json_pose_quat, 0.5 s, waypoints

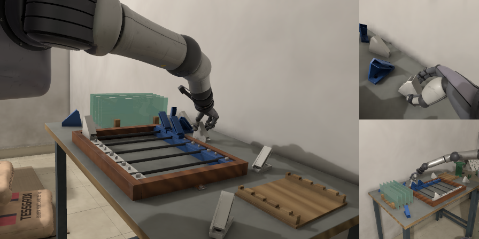R 725 -60 847, 14 39 -91, 94 -33 0, 37, tips 13 14 104, 20 64 105, 6 64 105, -8 34 56. Base. Camera -236 -578 1113, 82 53 -22, 55 -83 7
{"arm": {"position": [0.725, -0.060, 0.847], "rotation": [0.120, -0.797, -0.566, -0.171], "gripper": 0.037, "thumb": [0.013, 0.014, 0.104], "index": [0.020, 0.064, 0.105], "middle": [0.006, 0.064, 0.105], "ring": [-0.008, 0.034, 0.056]}, "base": [0.000, 0.000, 0.000]}

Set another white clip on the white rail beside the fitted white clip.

{"arm": {"position": [0.725, -0.061, 0.847], "gripper": 0.011, "thumb": [0.014, 0.032, 0.102], "index": [0.019, 0.053, 0.104], "middle": [0.005, 0.053, 0.104], "ring": [-0.008, 0.034, 0.053]}}
